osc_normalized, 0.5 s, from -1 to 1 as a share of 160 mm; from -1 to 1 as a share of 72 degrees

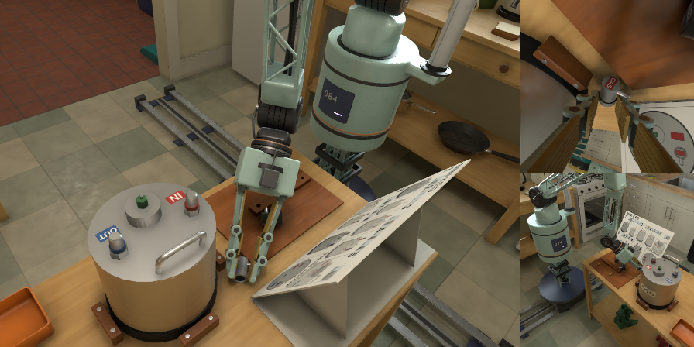R 779 279 35, 63 43 -65, -69 69 -21, 30. Camera 1094 581 720, -54 -49 -69, -73 68 9

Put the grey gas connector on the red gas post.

[-0.061, 0.022, 0.434, -0.187, -0.040, 0.082, 0.99]
